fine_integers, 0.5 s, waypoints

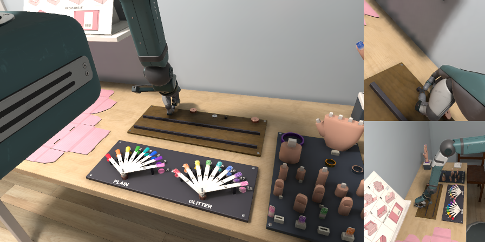R 639 73 804, 3 0 -100, 100 10 3, 4, tips 18 32 107, 18 59 108, 6 43 68. Base. Camera -45 -256 1273, 76 33 -56, 34 -93 -9
63868,7256,80378,21015,23137,316,371,1797,3247,10660,1815,5892,10824,622,4344,6775,0,0,0

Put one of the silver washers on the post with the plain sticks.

62787,7196,84071,21027,23099,278,8,1776,3369,10492,1857,5615,10655,621,4423,6683,-1,0,1
